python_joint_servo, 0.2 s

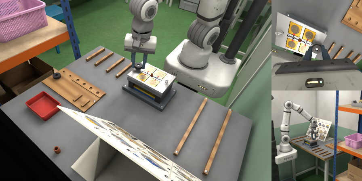R joints 21 3 129 0 47 129, 396 -130 115, 0 0 -100, 49 -87 0, 31. Torso joints 393. Camera 850 153 545, -57 -36 -74, -58 81 6
arm.servo_j([0.371, 0.059, 2.254, 0.001, 0.826, 2.258])
arm.gripper.move(0.031)
torso.move(0.393)

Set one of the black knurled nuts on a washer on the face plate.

arm.servo_j([0.373, 0.059, 2.254, 0.000, 0.826, 2.719])
arm.gripper.move(0.000)
